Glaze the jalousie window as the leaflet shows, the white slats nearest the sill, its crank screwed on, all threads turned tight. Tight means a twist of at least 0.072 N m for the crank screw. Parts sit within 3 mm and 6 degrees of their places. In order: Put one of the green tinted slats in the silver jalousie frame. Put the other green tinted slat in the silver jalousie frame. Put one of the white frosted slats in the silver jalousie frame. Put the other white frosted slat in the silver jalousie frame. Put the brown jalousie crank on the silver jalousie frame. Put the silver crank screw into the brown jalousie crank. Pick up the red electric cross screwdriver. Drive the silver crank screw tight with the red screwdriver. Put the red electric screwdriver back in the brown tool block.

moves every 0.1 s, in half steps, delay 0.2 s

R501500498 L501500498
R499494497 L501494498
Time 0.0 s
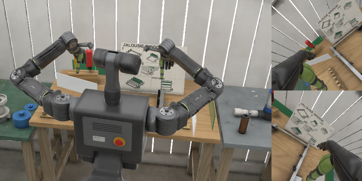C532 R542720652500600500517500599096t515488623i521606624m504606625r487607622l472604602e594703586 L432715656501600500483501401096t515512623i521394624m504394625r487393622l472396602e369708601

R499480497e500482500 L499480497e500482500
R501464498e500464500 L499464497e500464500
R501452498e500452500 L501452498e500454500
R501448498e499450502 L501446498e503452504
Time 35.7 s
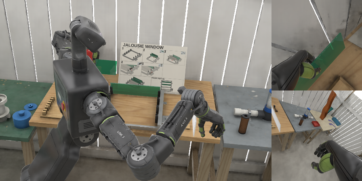C532 R577712515500600500591500541025t515527625i521567625m504567626r488567622l473570609e513689446 L438767764497596473474473407000t516460624i521443626m504446625r488450622l472449609e400694689

L501398498
L501394498
L501392498
L503392499
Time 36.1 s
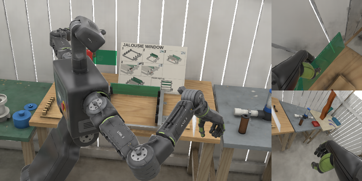C532 R577712515500600500591500541025t515527625i521567625m504567626r488567622l473570609e513689446 L438748764497596473474473407000t516460624i519443626m504446625r488451622l472449609e396692688

L503392499
L504392497t500482493
L507394495
L514396487500502500500
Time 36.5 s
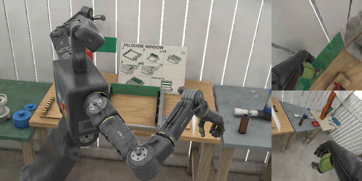C532 R577712515500600500591500541025t515527625i521567625m504567626r488567622l473570609e513689446 L438724764498596473474473407000t516460624i519443626m504446625r488451622l472449609e399690689

L531408467503506499500
L548426448505508498500
L562452433508510498500
L571476422509512496500
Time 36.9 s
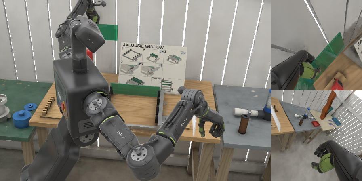C532 R577712515500600500591500541025t515527625i521567625m504567626r488567622l473570609e513689446 L441703761498596474472474408000t515460624i519443626m504446625r488451622l472449609e406687691

L573492417509512496500
L573498417509512496500
L573500417507512495500
L573500417507512495500
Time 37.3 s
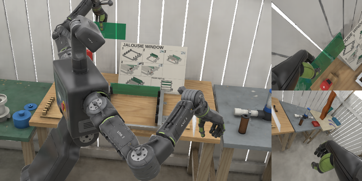C532 R577712515500600500591500541025t515527625i521567625m504567626r488567622l473570609e513689446 L455697745498598481465482408000t515460624i519443626m504446625r488451622l472449609e401688690

L572498416507512495500
L573498417507512495500
L573498418509512496500
Re500502500 L571498418509512496500t499482493e525490509
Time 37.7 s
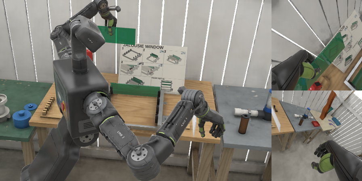C532 R577712515500600500591500541025t515527625i521567625m504567626r488567622l473570609e513689446 L470697727500599488456489411000t515460624i519443626m504446625r488451622l472449609e400689689

L571498418507512495500
L572496416508512493500
R500500500 L571500418509512496500
L570498419509512496500
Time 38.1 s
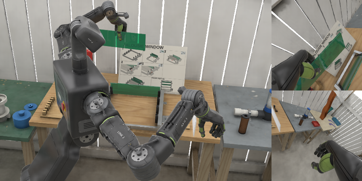C532 R577713515500600500591500541025t515527625i521567625m504567626r488567622l473570609e513689446 L485696710503600495449497414000t515460624i519443626m504447625r488451622l472449609e405687691

L568498418509512496500
L568500418509512496500e569478507
L568500418509512496500e575478504
L567504420509512496500e580480499
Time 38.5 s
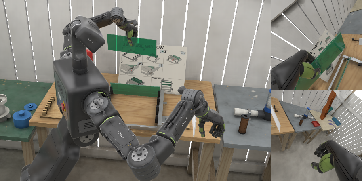C532 R577713515500600500591500541025t515527625i521567625m504567626r488567622l473570609e513689446 L501697693506600502441505419000t515460624i519444626m504447625r488451622l472449609e418684693

L563524424508510498500e576490497
L555546434506508497500e565502496
L536574453504506497500e539516498
L518590475504504497500
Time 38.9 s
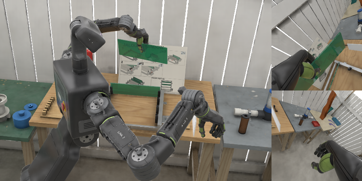C532 R578713515500600500591500541025t515527625i521567625m504567626r488567622l473570609e513689446 L516699676509599509435512425000t515460624i519444626m504447625r488451622l472449609e435680693

L503592490
L496584498
L496568500
L498550499
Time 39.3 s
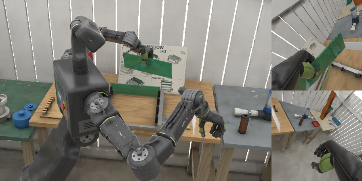C532 R578713515500600500591500541025t515527625i521567625m504567626r488567622l473570609e513689446 L522718669510599511433515427000t515460624i519444626m504447625r488451622l472449609e440686693

L498528499
hold
hold
hold
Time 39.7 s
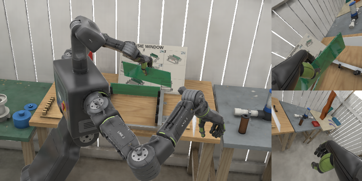C532 R578713515500600500591500541025t515527625i521567625m504567626r488567622l473570609e513689446 L522730669510599511433515427000t515460624i519444626m504447625r488451622l472449609e440691694

hold
hold
B499499506
B497497516
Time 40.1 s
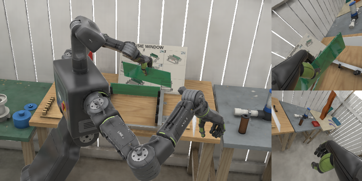C532 R578713515500600500591500541025t515527625i521567625m504567626r488567622l473570609e513689446 L522730669511599511433515427000t515460624i519444626m504447625r488451622l472449609e439691694

B494495528
L496496498500502500500 B492494539
B491492549
B489490557
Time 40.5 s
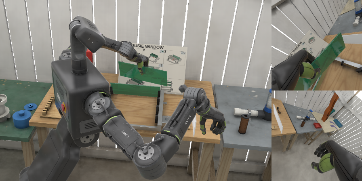C532 R579713521500600500589500546025t515527625i521567625m504567626r488567622l473570609e517689448 L514730672510599512438515423000t515460624i519444626m504447625r488451622l472449609e433691692

B487489564
B486487571
B486486575
B486486578
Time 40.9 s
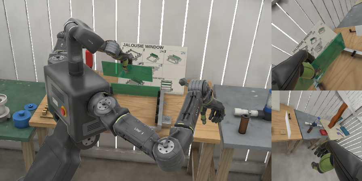C532 R582713540500600500579500562025t515527625i521567625m504567626r488567622l473570609e533689456 L491729677508599513452515414000t515460624i519444626m504447625r488451622l472449609e408691683

Lt499483493i501516493m501503498r500503498 B486487578
B485487577
B486487573
Li498513495 B487487569
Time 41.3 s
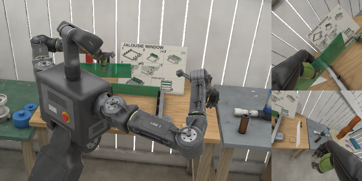C532 R580713566500600500562500578025t515527625i521567625m504567626r488567622l473570609e552689472 L459729677504599514473515405000t515461624i521444626m504447625r488451622l472449609e378691663

B488489564
L501498498 B489491555
B491492547
B493493536
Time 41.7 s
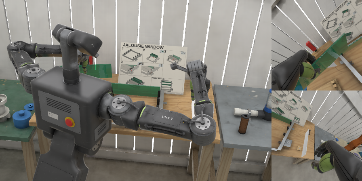C532 R573713586500600500545500589025t515527625i521567625m504567626r488567622l473570609e565689490 L433729670501599515493515401001t515461624i521445626m505446625r487450622l472449609e355691640

B495495526
B497498514
Li500514494r501503499
hold
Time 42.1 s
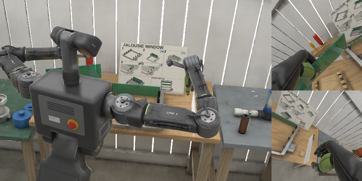C532 R569713595500600500536500593025t515527625i521567625m504567626r488567622l473570609e571689500 L421729665500599515502515401001t515461624i520445626m505446625r487450621l472449609e345691625

hold
Li498512495m500502499r501504498
hold
hold
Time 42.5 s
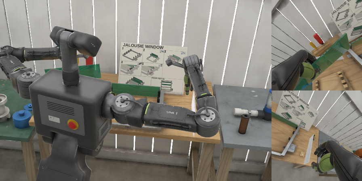C532 R568713596500600500536500593025t515527625i521567625m504567626r488567622l473570609e571689501 L420730665500599515503515401001t515462624i523445625m505446625r487449622l472449609e344691625

L521500495502502501500
L547502493504506502500
L568506491504508505500
L581508488504510505500
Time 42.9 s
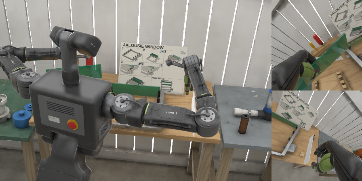C532 R568712596500600500536500593025t515527625i521567625m504567626r488567622l473570609e571689501 L423730665500599516502516401001t515461624i521445626m504446625r488450622l472449609e346691626

L592508488505512503500e587502541
L602508486507512504500t500481493i499513495r501505497e598498541
L605506485509512505500e606498536
L605508485507514504500e604500526
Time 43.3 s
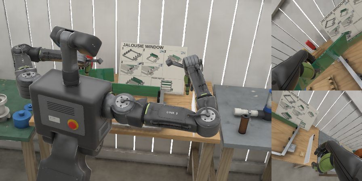C532 R568713596500600500536500593025t515527625i521567625m504567626r488567622l473570609e571689501 L442732663498598520494519402001t515461624i521445626m504446625r488450622l472449609e362692635

L605508485507514504500
L605508485507514504500t500482493i499515494r500503499
L605508485507514504500
L602510486507514504500e595502496
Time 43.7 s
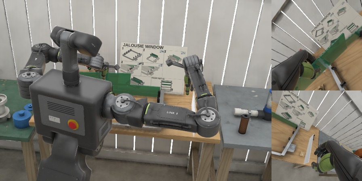C532 R569713596500600500536500593025t515527625i521567625m504567626r488567622l473570609e571689501 L466734660496597525483524404001t515461624i521444626m504446625r488450621l472449609e385692640

L597510488507512504500e589500490
L588508488507512504500e582500487
Re500500500 L574510489505510503500e567504484
L560510493504508500500e553506485
